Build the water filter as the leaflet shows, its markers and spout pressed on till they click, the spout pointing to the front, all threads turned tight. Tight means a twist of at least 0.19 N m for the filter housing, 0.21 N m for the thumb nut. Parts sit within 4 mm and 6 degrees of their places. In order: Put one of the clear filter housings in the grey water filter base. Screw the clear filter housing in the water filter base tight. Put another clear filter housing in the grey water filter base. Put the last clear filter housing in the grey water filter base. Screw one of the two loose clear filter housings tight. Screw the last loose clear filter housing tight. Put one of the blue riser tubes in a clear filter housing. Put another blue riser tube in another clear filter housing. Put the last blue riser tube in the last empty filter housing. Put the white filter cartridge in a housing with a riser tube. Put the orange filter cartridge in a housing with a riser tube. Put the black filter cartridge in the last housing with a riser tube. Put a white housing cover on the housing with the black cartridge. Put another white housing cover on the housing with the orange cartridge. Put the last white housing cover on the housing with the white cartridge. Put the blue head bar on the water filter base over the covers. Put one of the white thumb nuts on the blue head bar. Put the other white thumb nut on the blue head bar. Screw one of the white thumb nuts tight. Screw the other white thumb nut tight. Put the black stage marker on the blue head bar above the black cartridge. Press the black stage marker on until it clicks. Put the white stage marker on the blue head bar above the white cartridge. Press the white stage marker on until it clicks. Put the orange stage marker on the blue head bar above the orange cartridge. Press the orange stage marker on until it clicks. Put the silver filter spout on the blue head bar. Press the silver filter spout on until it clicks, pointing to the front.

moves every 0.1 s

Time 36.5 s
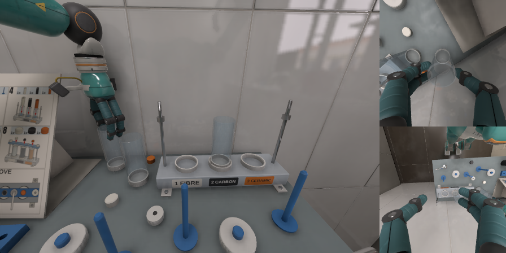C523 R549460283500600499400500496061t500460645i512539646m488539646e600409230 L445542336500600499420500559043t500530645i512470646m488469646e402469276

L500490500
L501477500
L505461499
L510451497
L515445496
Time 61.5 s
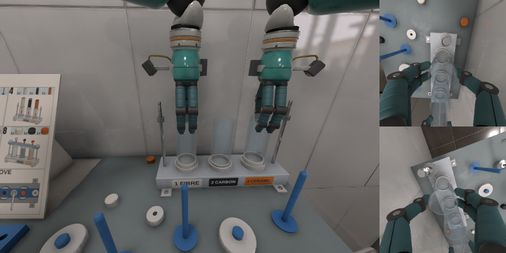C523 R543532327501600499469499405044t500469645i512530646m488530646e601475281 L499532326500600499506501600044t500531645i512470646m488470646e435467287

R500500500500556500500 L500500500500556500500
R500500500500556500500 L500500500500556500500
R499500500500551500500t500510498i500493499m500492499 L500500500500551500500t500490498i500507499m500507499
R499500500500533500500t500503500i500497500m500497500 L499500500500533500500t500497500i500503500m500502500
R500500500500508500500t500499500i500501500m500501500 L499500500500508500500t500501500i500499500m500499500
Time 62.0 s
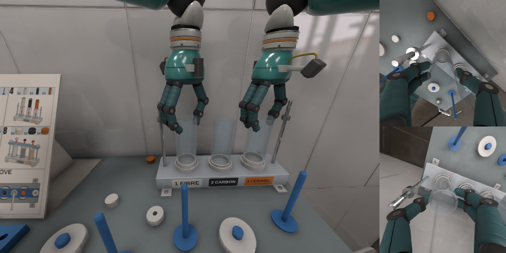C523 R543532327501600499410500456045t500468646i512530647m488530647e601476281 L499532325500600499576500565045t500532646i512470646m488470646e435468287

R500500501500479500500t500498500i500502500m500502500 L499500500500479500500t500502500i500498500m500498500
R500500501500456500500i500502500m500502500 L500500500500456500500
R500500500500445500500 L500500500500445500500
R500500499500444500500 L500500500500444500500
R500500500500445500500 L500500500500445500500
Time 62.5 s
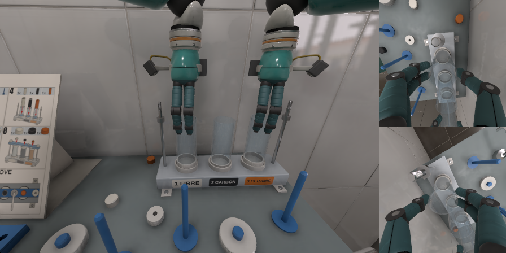C523 R543532327501600499474499404049t500466646i512532647m488532646e601475281 L499532325500600499501501600049t500534645i512468646m488468646e435467287

R500500500500444500500 L500500500500444500500
R500500500500444500500 L500500500500444500500
R500500500500444500500 L500500500500445500500
R500500500500444500500 L500500500500444500500
R500500500500448500500 L500500500500448500500
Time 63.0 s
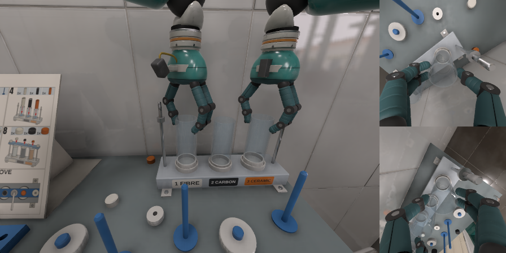C523 R543532328501600499570499428049t500466646i512532647m488532647e601475281 L499532326500600499415500552049t500534645i512468646m488468646e435466287

R500500499500467500500 L500500500500467500500e502495500
L500500500500488500500
R500500500500498500500
hold
hold
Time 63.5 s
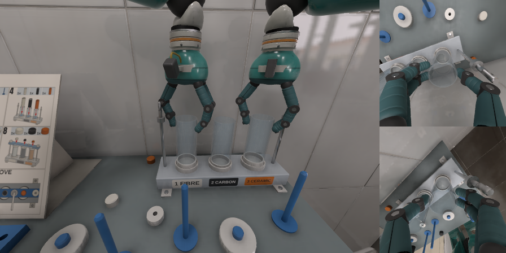C523 R543532328501600499582499443049t500466646i512532647m488532647e601475281 L499532326500600499406500534049t500534645i512468646m488468646e436465286

R500500500500501500500i500496500m500496500 L500499500i500504500m500504500
R500500500501505500500t500503500i500498500m500498500 L500498500499505500500t500497500i500502500m500502500
R500500500501524500500t500507498i500495499m500495499 L500498500499524500500t500493499i500505500m500505500
R500500500500545501500t500512497i500493498m500492498 L500499500500544500500t500488497i500508498m500507498
R500500500500554501500t500513497i500491498m500490498 L500500500500554499500t500487497i500510498m500509498
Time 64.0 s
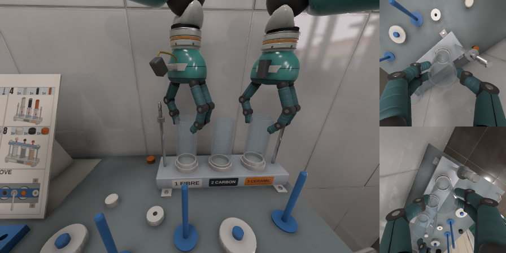C523 R542532328500600500549499413044t500468645i512530646m488530646e602475281 L499531326500600499430501572044t500532645i512470646m488471646e436465286

R500500500500555500500t500513497i500490498m500489498 L500500500500555499500t500486497i500511498m500510498
R500500500500556500500 L500500500500556500500
R500500500500556500500t500513497i500490498 L500500499501556500500m500510498
R500500500500555500500 L500500499500555500500
R500500500500555500500e501497500 L500500500500555500500
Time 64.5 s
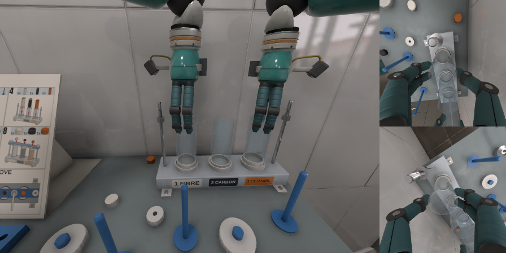C523 R543532327501600499450500413044t500469645i512529646m488530646e601476281 L499532325500600499526501597043t500531645i512470646m488471646e435467287

R500500500500557501500 L500501500500557500500
R500500500500552501500t500510498i500493499m500492499 L500500500500553499500t500490498i500508499m500507499
R500500500500532500500t500503500i500497500m500497500 L500500500500532500500t500497500i500503500m500503500
R500499500500508500500t500499500i500501500m500501500 L500500500500508500500t500501500i500499500m500499500
R500500500500479500500t500498500i500502500m500502500 L500500500500479500500t500502500i500498500m500498500
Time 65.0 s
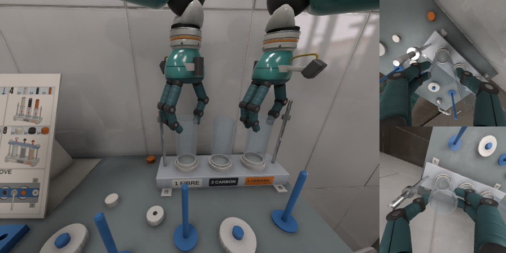C523 R543532327500600500413500451046t500467645i512531647m488531647e602476281 L499531325500600499572501569046t500533646i512469647m488470647e435467287

R500500500500456500500 L500501500500456500500t500502500i500498500m500498500
R500500500500446499500 L500500500500446500500
R500500500500445499500 L500500500500444500500
R500500500500444500500 L500500500500444500500i500499500m500499500
R500500500500444500500 L500500500500445500500
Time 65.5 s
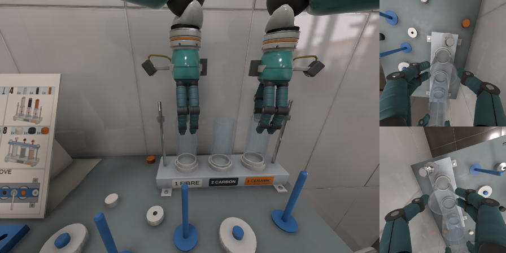C523 R543532327501600499493500400049t500466645i512532646m488532647e602475281 L499532325500600499481501598049t500534646i512468647m488468647e435467287

R500500500500444500500 L500500500500444501500
R500500500500444500500 L500500500500443501500
R500500500500444500500 L500500500500444500500
R500500500501448499500i500496500m500496500 L500500500500448500500t500495500i500505500m500504500
R500500500501468499500t500504500i500497500 L499500500500468500500t500496499i500503499m500503499
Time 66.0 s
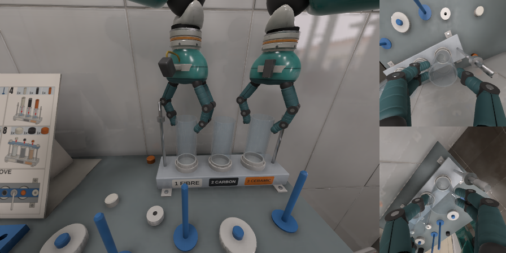C523 R543532327501600500579499439048t500466645i512531646m488531647e602475281 L499532326500600499408500539047t500533646i512469647m488469647e436465287

R500500500500492500500t500510499i500493499m500493499 L500500500500492500500t500491498i500506499m500506499
R500500500500522500500t500514497i500491498m500491498 L500500500500522500500t500487497i500509498m500508498
R500500500500544500500m500491498 L500500499500545500500t500487497i500510498m500508499
R500500500500554501500t500514497i500490498m500488498 L500500499500554500500t500486497i500512498m500510499
R500500500500556501500 L500500499500556500500
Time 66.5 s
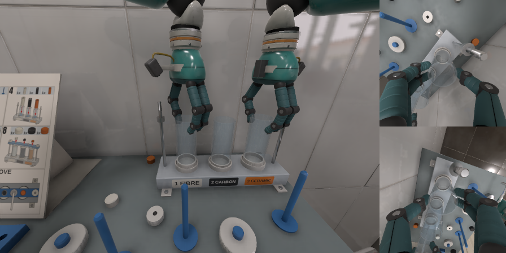C523 R543532327501600500531500405044t500469645i512529646m488530647e602475281 L499532326500600499446501584044t500531645i512470647m488471646e435466287

R500500500500556501500 L500500500500556500500m500510498
R500500500500556500500m500488497 L500500500500556500500m500509498
R500500500500556500500 L500500500500556500500
R500500500500552500500e500497500 L500500500500552500500
R500500500500533500500 L500500500500532500500
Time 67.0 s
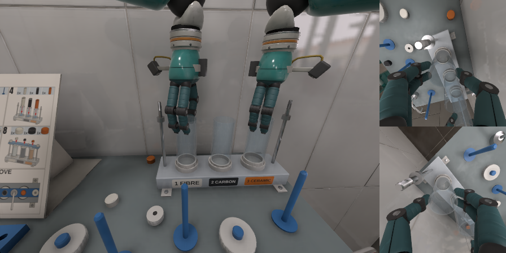C523 R543532327501600500438500422044t500469645i512529646m488530647e602476281 L499532325500600499540501591044t500532645i512470647m488471647e435467287

L499500500500512500500
hold
hold
R500499500500523501500 L500500500500522500500
R500499500500542501500t500510497i500492498m500491498 L500500500500541499500t500490497i500508498m500507498
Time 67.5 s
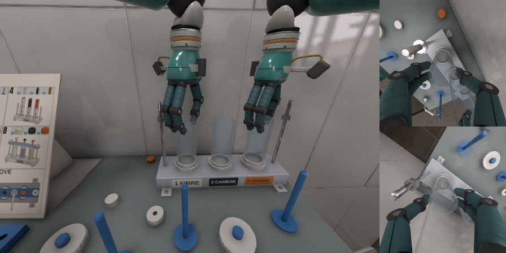C523 R543532327500600500420500441044t500469645i512529646m488530647e602476281 L499532325500600499563501578044t500532645i512470647m488471647e435468287

R500499500500532500500t500503500i500497500m500497500 L500500501500532499500t500496499i500503499m500502499
R500499501500508500500t500499500i500501500m500501500 L500500501501508500500t500501500i500499500m500499500
R500499501500479500500t500498500i500502500m500502500 L500500500501478500500t500502500i500498500m500498500
R500500500500456500500t500498500i500502500m500502500 L499500500500456500500t500503500i500498500m500498500
R500500500500446499500 L500500500499446500500
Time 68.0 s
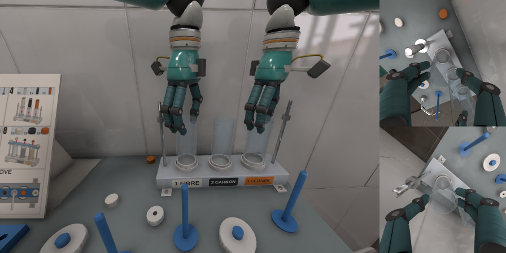C523 R543532327500600500437500423049t500466646i512532647m488532647e602476281 L498532325500600499542500591049t500534645i512468647m488468647e435468287

R500501500500444499500 L500500500499444500500
R500500500500444500500i500501500 L500500500500444500500t500499500m500498500
R500500500500444500500 L500500500500445500500t500499500
R500500500500444500500 L500500500500444500500m500499500
R500500500500445500500 L500500500500444500500
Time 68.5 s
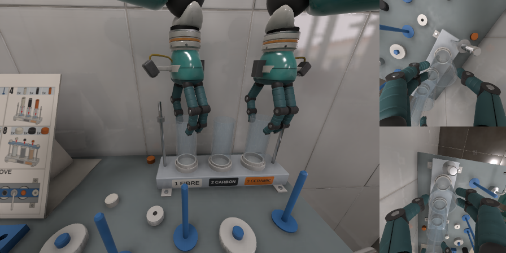C523 R543532328501600499535499406050t500466646i512533647m488533647e602475281 L499532326501600499442501582050t500534645i512467647m488467646e435467287

R500500500500444500500 L500500500500444500500
R500500500501447499500t500505500i500496500m500495500 L500499500499448500500i500504500m500504500e502494499
R500500500501468500500t500503499i500498499m500497499 L500499500499468500500i500505500m500505500
R500500499500492500500t500507499i500495499m500494499 L500500500500492500500i500501500m500501500
R500501499499521500500t500511497i500492498m500492498 L500502500500521500500t500495499i500502499m500502499
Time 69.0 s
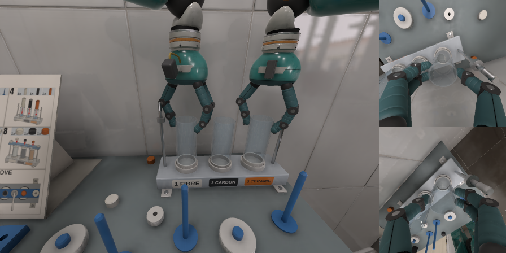C523 R543532328501600500578500438046t500467645i512530646m488530647e602475281 L499532326500600499409501540048t500534645i512469647m488469647e435465286

R500500500500544500500t500514497i500491499m500491498 L500501500500544500500t500490498i500505499m500505499
R500500500500554500500t500515497i500490499m500490498 L500500500500554500500t500485497i500510498m500509498
R500500499500556501500t500514497i500490498 L500500500501556500500t500488497
R500500500500557501500 L500500500501557500500t500487497i500511498m500510498
R500500500500556500500m500490498 L500500499500556500500
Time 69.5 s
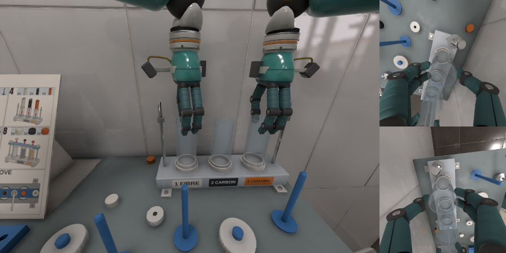C523 R543532328501600500490500401044t500468645i512530646m488530647e602476281 L499532326500600499485501599044t500531645i512470646m488471646e435467286

R500500500500556500500 L500500499500556500500
R500500500500556501500 L500500500500556500500
R500500500500556501500 L500500500500556500500
R500500500500552500500t500510498i500493499m500492499e500498501 L500500500501552500500t500490498i500508499m500507499
R500500500500533500500t500503500i500497500m500497500 L500500500501533500500t500497500i500503500m500502500
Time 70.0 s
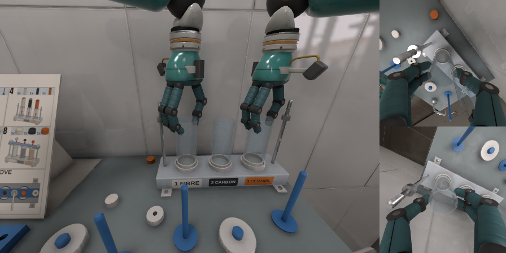C523 R543532327501600500412501453045t500468645i512530646m488530647e602476281 L499532325500600499573500568044t500531645i512470646m488471646e435468287

R500500501500508500500t500499500i500501500m500501500 L500499500500508500500t500501500i500499500m500499500
R500500501500479500500t500498500i500502500m500502500 L500500500500479500500t500502500i500498500m500498500
R500500500500456500500t500498500 L500500500500456500500
R500500500500445500500i500501500 L500500500500445500500
R500500500500444500500 L500500500500444500500
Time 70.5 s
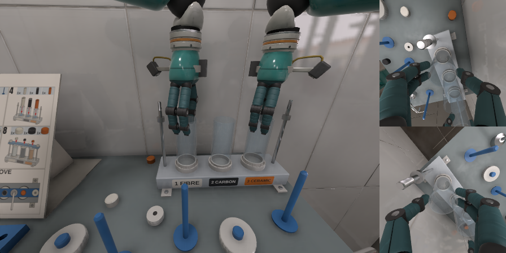C523 R543532328500600500455500411049t500466646i512532647m488532647e602476281 L499532325500600499521501598048t500534645i512468647m488469646e435467287

R500500500500445499500 L500500501500445500500
R500500500500444499500 L499500501500444500500
R500500500500444500500m500501500 L500500500500444500500
R500500500500445500500 L500499500500444500500
R500500500500445500500 L500499500500445500500
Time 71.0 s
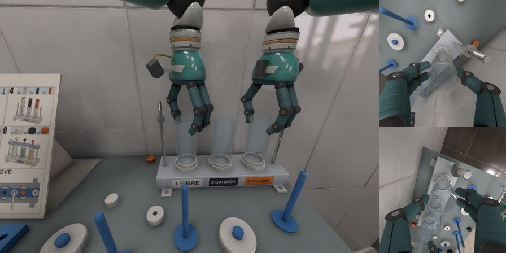C523 R543532328501600499553499415050t500466646i512532647m488533647e602475281 L499532326500600500427500568049t500534645i512468647m488468646e435466287

R500500500500447500500t500504500i500496500m500495500 L500500500500448500500t500496500i500504500m500504500
R500500499500467500500t500503500i500498500m500497500 L500501499500467500500t500497500i500503500m500502500
Rt500508499i500495499m500494499 Lt500492499i500506499m500506499
R500500500t500512497i500492498m500492498 Lt500487497i500509498m500508498
R500500500500500500500t500514496i500491498m500490497 Li500510498
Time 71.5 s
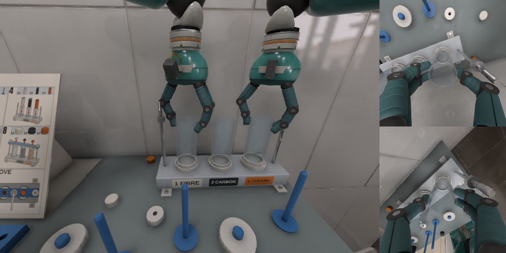C523 R543532328500600499582499443045t500468646i512529646m488530647e602475281 L499532326500600500406500535044t500532645i512470646m488471646e435466287

Rt500515496i500490498m500489497 Lt500486497i500511498m500509499
hold
Rm500489498
Lm500509498
hold
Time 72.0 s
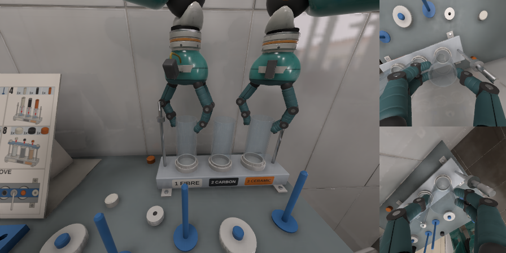C523 R543532328500600499582499443044t500469645i512529646m488530646e602475281 L499532326500600500406500535044t500532645i512470647m488471646e435466287

R500499499
hold
hold
R500499499501523500500 L500500500500523499500
R500499499501546500500 L500500500499546499500
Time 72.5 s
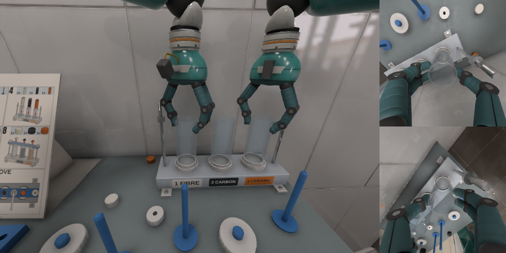C523 R543532327501600500566500425044t500468645i512529646m488530646e602475281 L499532326501600499417501556044t500532645i512470647m488471646e435466287

R500499499500555500500 L500500499500555500500
R500499499500555500500 L500500499500556500500
R500499500500556501500 L500500499500556500500
R500499500500556501500e500498499 L500501500500555500500
R500499500500556500500 L500501500501556500500
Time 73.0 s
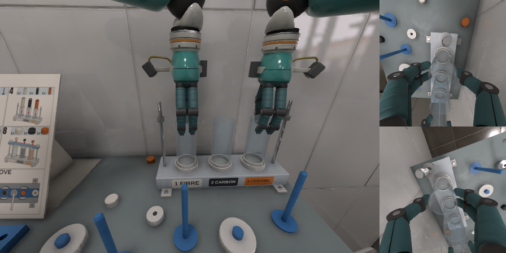C523 R543533327501600500469500405044t500469645i512529646m488530647e602476281 L499532326500600499506501600044t500531645i512470647m488471646e435468287

R500500500501556500500 L499500500501556499500
R500500500501555501500 L499501500500555499500
R500499500500552501500t500510498i500493499m500492499 L500501500500552500500t500490498i500508499m500507499
R500499500500532500500t500504500i500498500m500497500 L500500500500533500500t500497500i500503500m500502500
R500500500500508500500t500499500i500501500m500501500 L499500500500508500500t500501500i500499500m500499500
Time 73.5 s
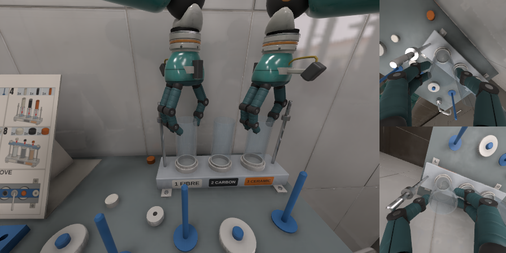C523 R543533327501600500411501455045t500468646i512530647m488531647e602477281 L499533325501600499576500565045t500532646i512469647m488470647e435469286

R500500500500479500500t500498500i500502500m500502500 L499501501500478500500t500502500i500498500m500498500
R500500501500456499500t500498500i500502500 L500501501500455500500t500502500i500498500m500498500
R500500501500446499500 L500500500500446500500i500498500
R500500500500444499500 L500499500500445500500
R500500499500443499500 L500499500499444500500m500499500
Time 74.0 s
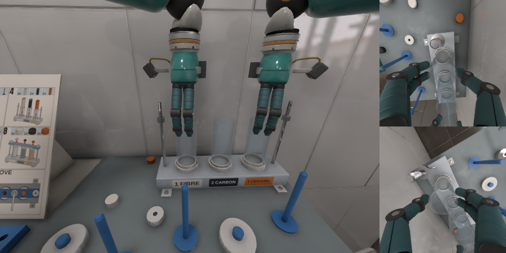C523 R543533327501600500474500403049t500466646i512532647m488533647e602476281 L499533325501600499502501600050t500534646i512467647m488468647e435468286

R500500500500444500500 L501500500499444500500
R500500500500444500500 L500500500500443501500m500499500
R500500500500445499500 L500500500500445501500
R500500500500444499500i500501500m500501500 L500500500500445500500
R500500500499448499500i500496500m500495500 L500500500499448500500t500495500i500505500m500504500
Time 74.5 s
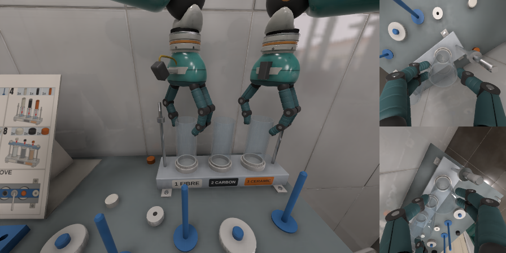C523 R543533327501600500570499429050t500465646i512532647m488533647e602476281 L499533326501600499415501552050t500535646i512467647m488467647e435467286

R500500500500467500500t500504499i500497500m500497499 L500500500499467500500t500497500i500503500m500502500
R500500500500492500500t500509498i500494499m500493498 L500500500500493500500t500493499i500506499m500505499
R500500499500522500500t500514497i500492498m500492498 L500500499501522500500t500489497i500507498m500508498
R500500500500545500500t500514497i500491498m500491498 L500500500500544500500t500486497i500509498m500510498
R500500500500554501500t500515497i500490498m500490498 L500500500500554500500t500485496i500510498m500511498
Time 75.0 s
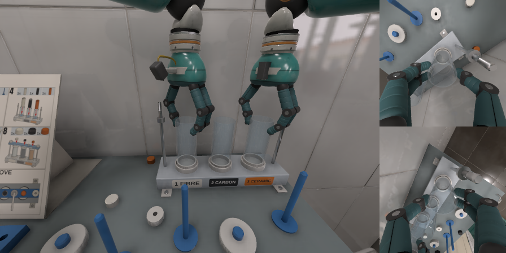C523 R543533327501600500550499413045t500468645i512529646m488530646e601476281 L499533326500600499430501571045t500532645i512470646m488470646e435467286

R500500499500556501500t500514497 L501499499500556499500t500486497
R500500499500556500500 L500499499500556499500
R500500500500556500500 L500500500501556500500i500510498
R500500500501556501500e501498500 L500500500501556500500
R500500500501556501500 L500500499500556500500
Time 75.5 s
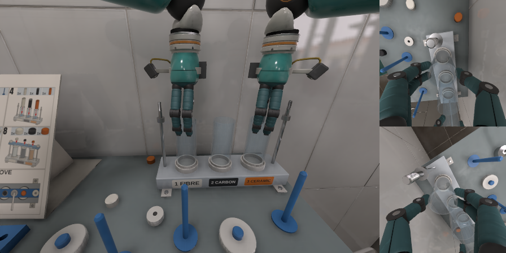C523 R543533327501600500451501413044t500468645i512529646m488530646e602476281 L499533326501600499526501597044t500532645i512470646m488470646e435468287

R500500500500556500500 L500500500500556500500
R500500500500552500500t500510498i500492499m500492499 L500500500500552500500t500489498i500507499m500508499
R500500500500533500500t500503500i500497500m500497500 L500499500500533500500t500496500i500503500m500503500
R500500500500508500500t500499500i500501500m500501500 L500499500500508500500t500501500i500499500m500499500
R500500500500479500500t500498500i500502500m500502500 L500500500500478500500t500502500i500498500m500498500
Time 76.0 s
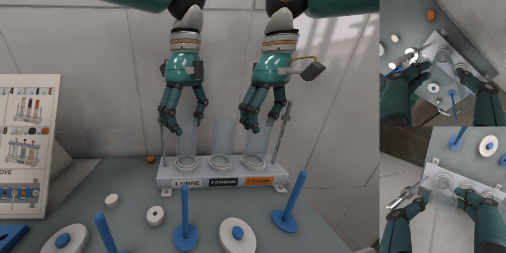C523 R543533327501600500413501451047t500467646i512531647m488531647e601476281 L499533325500600499572501569047t500533646i512469647m488469647e435469287

R500500500500456500500 L500500500500456500500i500498500m500498500
R500500500500445500500 L500500500500446500500
R500500500500443499500 L500500500500444500500t500501500
R500500500500444499500 L500500500500444500500
R500500500500444500500i500501500m500501500 L500500500500444500500i500499500e501494500
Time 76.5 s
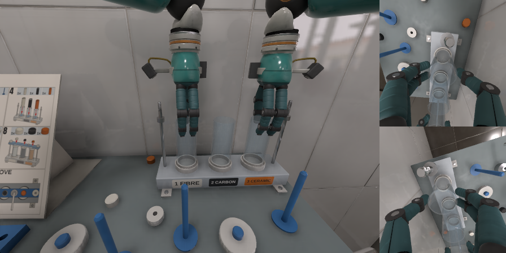C523 R543533327501600500495500400049t500465646i512532647m488532647e602476281 L499533325501600499481501598050t500535646i512468647m488468647e435468287

R500500500500444500500 L500500500500443500500
R501500500500444499500 L500500500499444500500
R500500500500444499500 L500500500499444500500m500499500
R500500500500448499500i500496500m500496500 L500500500500448501500t500495500i500505500m500504500
R500500500500468500500t500503500i500498500m500498500 L500499500500468501500t500496499i500502499m500502499
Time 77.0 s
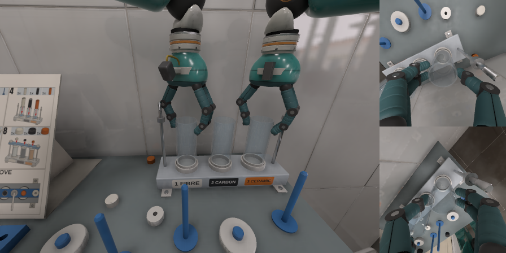C523 R543533327501600500580499440049t500465646i512531647m488532647e602475281 L499533326500600499408500539048t500533646i512469647m488469647e435466286

R500500500500489500500t500507499i500495499m500495499 L500500500500489500500t500492498i500506499m500506499
Rt500513497i500492498m500492498 Lt500489497i500508498m500508498
Rt500514497i500490498m500490498 Lt500487497i500510498m500509498
Rt500514497i500490498m500489498 Lt500486497i500511498m500510498
Ri500490498
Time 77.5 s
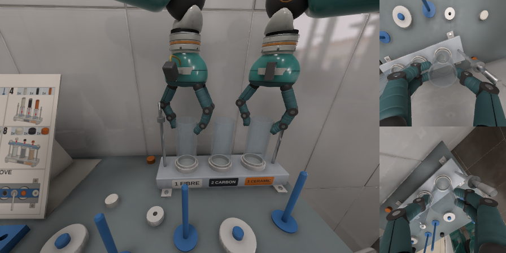C523 R543533327501600500582499443044t500468645i512529646m488529646e602475281 L499533326500600499406501535044t500531645i512470646m488471646e435466286

R501499499500504500500 L500499499500504500500
R501500499499523500500 L500499499500523500500
R500500500499543501500 L500499500500544500500
R500500500500554501500 L500499500500554500500
R500500500500556500500 L500499499500555500500
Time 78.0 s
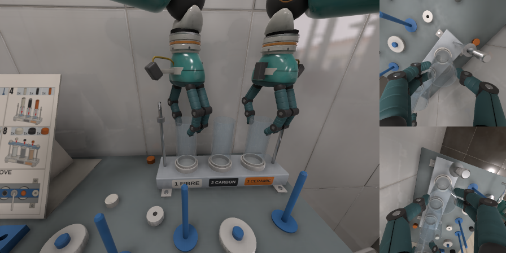C523 R543533327501600500531499405044t500468645i512529646m488529646e602476281 L499533326500600499446501584043t500531645i512470646m488471646e435467286

R500500500500556500500 L500499499500555500500
R500500500500556500500 L500499500500556500500
R500500500500556500500 L500499500501556500500
R500500500500554500500e501498500 L500499500501554499500
R500500500500544500500 L500499500500545500500
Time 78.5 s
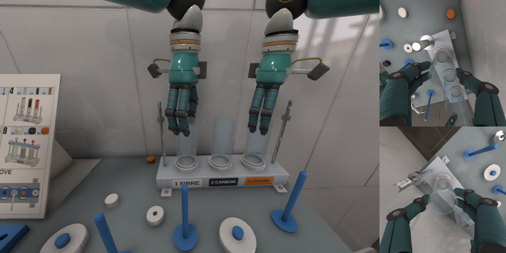C523 R543533327501600499436500423043t500468645i512529646m488529646e601476281 L499533325501600499542500591043t500531645i512470646m488471646e435468287

R500500500500534500500 L499499500500535500500
R500500500500529500500 L500499500500529500500
R500500500500526500500t500510498i500493499m500492499 L500499500500526500500t500490498i500508499m500507499
R500500500500517500500t500503500i500498500m500497500 L500499500500516500500t500497500i500503500m500502500
R500500500500498500500t500499500i500501500m500501500 L500500500500498500500t500501500i500499500m500499500
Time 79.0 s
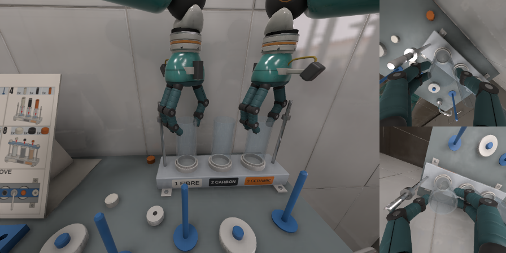C523 R543533327501600499411501455045t500468646i512529647m488530647e601476281 L499533325500600499576501565045t500532646i512469647m488470647e435468287

Rt500498500i500502500m500502500 Lt500502500i500498500m500498500
Rt500498500i500502500 Lt500502500i500498500m500498500
hold
Rm500501500
hold
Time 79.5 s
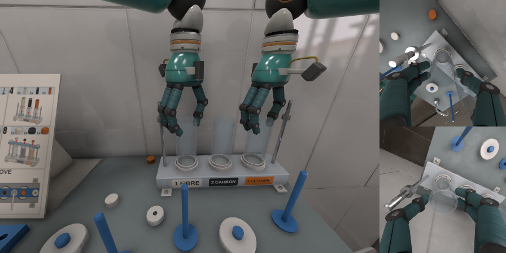C523 R543533327501600499413500450049t500466646i512531647m488532647e601476281 L499533325500600499572501569049t500534646i512468647m488468647e435468287

hold
R500500500501498500500i500501500
R500500501501484500500m500501500
R500500501500467500500i500502500
R500499500499457500500
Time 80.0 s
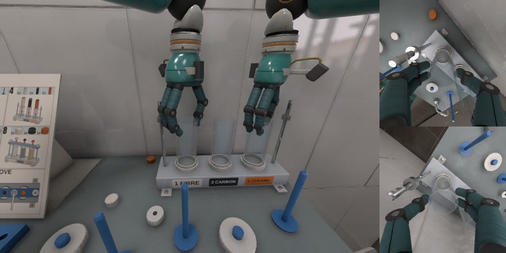C523 R543533328501600500434500425050t500466646i512533647m488533647e602476281 L499533325500600499572501569049t500534646i512468647m488468647e435468287

R500499500500455500500i500501500
R500500500500455500500
R500500500500456500500t500503500i500498500m500497500
R500500500500470500500m500498500
Rt500507498i500495499m500495499
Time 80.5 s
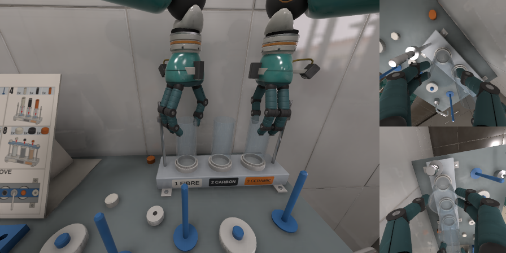C523 R543533328501600499497499400047t500467646i512532647m488532647e602476281 L499533325500600499572501569049t500534646i512468647m488468647e435468287

R500500500500504500500t500511497i500492498m500492498
R500500499500514500500t500514496i500490498m500489497
R500499499500518500500i500492499m500490498
R500499500500518500500t500513497i500491499m500490498
R500499500500518500500
